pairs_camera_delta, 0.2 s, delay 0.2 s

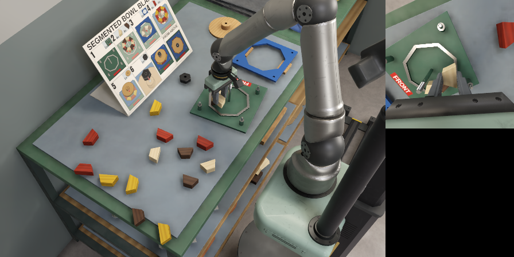R 96 -109 1442, 1 60 80, -74 54 -40, 29. Camera 1162, -1 -61 -80

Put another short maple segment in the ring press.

position x=+0 y=+1 z=+2 rotation rx=+0.4 ry=-0.2 rz=+0.1 grip=-11
